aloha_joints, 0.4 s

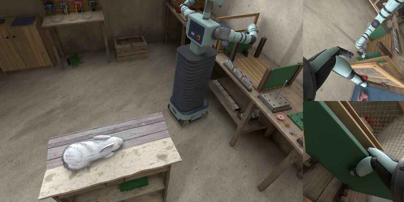R joints 70 33 -59 68 114 -73 -19, 552 -46 173, -1 -4 -100, 20 98 -4, 6, tips 13 29 103, 17 48 105, 2 48 105. L joints 29 82 14 119 145 -86 12, 359 258 463, 16 -30 -94, -47 81 -34, 81, tips 13 10 103, 18 -89 104, 3 -89 105. Torso joints 346. Base. Camera -1283 -1410 1241, 32 63 -71, 89 -45 0
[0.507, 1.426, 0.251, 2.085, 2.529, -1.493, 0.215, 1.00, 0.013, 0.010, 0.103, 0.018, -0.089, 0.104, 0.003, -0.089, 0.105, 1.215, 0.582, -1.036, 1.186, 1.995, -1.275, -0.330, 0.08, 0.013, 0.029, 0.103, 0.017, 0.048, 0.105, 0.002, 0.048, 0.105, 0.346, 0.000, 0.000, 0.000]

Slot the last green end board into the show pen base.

[0.502, 1.428, 0.260, 2.086, 2.533, -1.495, 0.216, 1.00, 0.013, 0.010, 0.103, 0.018, -0.089, 0.104, 0.003, -0.089, 0.105, 1.392, 0.666, -1.037, 1.250, 2.146, -1.408, -0.180, 0.00, 0.016, 0.054, 0.091, 0.016, 0.026, 0.094, 0.004, 0.037, 0.100, 0.345, 0.000, 0.000, 0.000]
